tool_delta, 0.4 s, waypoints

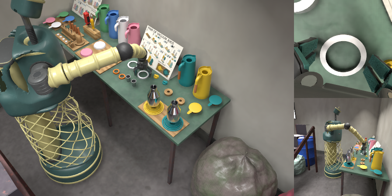R -59 1656 1733, 1 100 1, 98 -1 -21, 112. Base. Camera 1665, -1 75 66, 100 1 0

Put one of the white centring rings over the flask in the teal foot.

R501500500500500500460 B500500500
